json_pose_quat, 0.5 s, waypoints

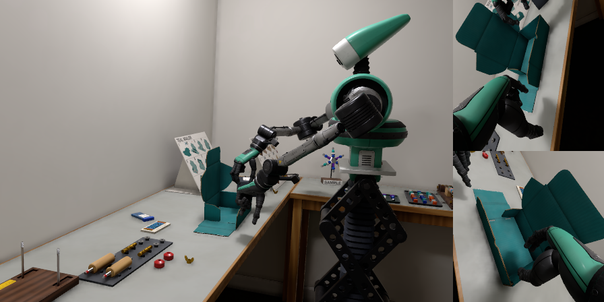R 435 -17 935, -1 -2 -100, 80 60 -2, 42, tips 15 18 124, 24 75 125, 6 75 125, -10 40 66, -22 39 60. L 361 281 877, 19 9 -98, -62 78 -5, 54, tips 15 0 124, 15 -94 127, 6 -44 74, -10 -40 66, -21 -39 59. Base. Camera 128 1681 1292, 22 -97 -14, -97 -23 5
{"right": {"position": [0.435, -0.017, 0.935], "rotation": [0.000, 0.448, 0.894, -0.011], "gripper": 0.042, "thumb": [0.015, 0.018, 0.124], "index": [0.024, 0.075, 0.125], "middle": [0.006, 0.075, 0.125], "ring": [-0.010, 0.040, 0.066], "little": [-0.022, 0.039, 0.060]}, "left": {"position": [0.361, 0.281, 0.877], "rotation": [0.105, -0.331, 0.938, 0.011], "gripper": 0.054, "thumb": [0.015, 0.000, 0.124], "index": [0.015, -0.094, 0.127], "middle": [0.006, -0.044, 0.074], "ring": [-0.010, -0.040, 0.066], "little": [-0.021, -0.039, 0.059]}, "base": [0.000, 0.000, 0.000]}

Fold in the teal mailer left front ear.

{"right": {"position": [0.468, 0.017, 0.868], "rotation": [-0.009, 0.496, 0.866, -0.070], "gripper": 0.043}, "left": {"position": [0.360, 0.276, 0.838], "rotation": [0.116, -0.333, 0.936, -0.007], "gripper": 0.050, "thumb": [0.015, -0.003, 0.125], "index": [0.015, -0.093, 0.125], "middle": [0.006, -0.044, 0.075]}, "base": [0.000, 0.000, -0.001]}
